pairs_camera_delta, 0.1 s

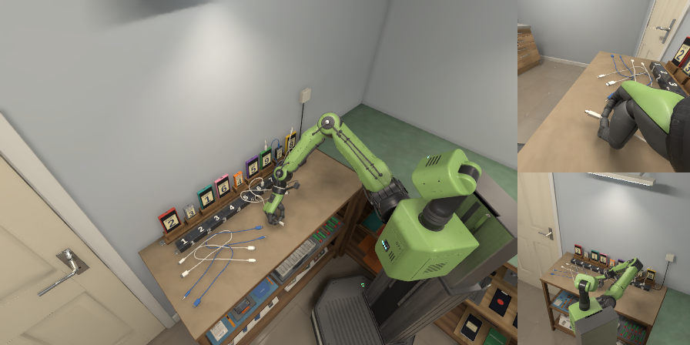R 87 226 1195, 28 88 39, -80 44 -41, 0, tips 17 39 106, 19 51 107, 7 44 64, -10 42 57. Base. Camera 1041, -3 -70 -72

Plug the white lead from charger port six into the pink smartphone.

position x=+0 y=-5 z=-5 rotation rx=-1.4 ry=+0.3 rz=-0.9 grip=+1 thumb thumb_x=+4 thumb_y=+21 thumb_z=-14 index index_x=+4 index_y=-19 index_z=-14 middle middle_x=+0 middle_y=+1 middle_z=+0 ring ring_x=+0 ring_y=+1 ring_z=-1 | base forward=+0 left=+0 turn_left=+0.0
